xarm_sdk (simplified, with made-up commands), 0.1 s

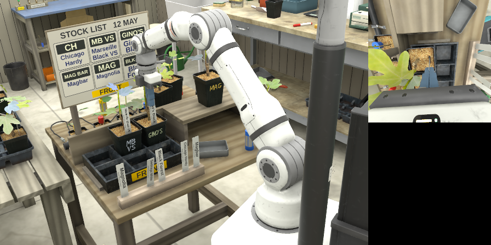R 673 -160 211, 0 0 -100, -96 28 0, 0. Base. Camera -315 814 822, 58 -68 -45, -78 -62 -7
arm.set_servo_cartesian([673.2, -160.0, 210.8, 179.9, 0.0, -106.2])
arm.set_gripper_position(0)
base.move(0.0, 0.0, 0.0)

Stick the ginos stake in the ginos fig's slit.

arm.set_servo_cartesian([673.4, -160.0, 207.6, 179.6, 0.0, -106.3])
base.move(0.1, 0.0, 0.0)
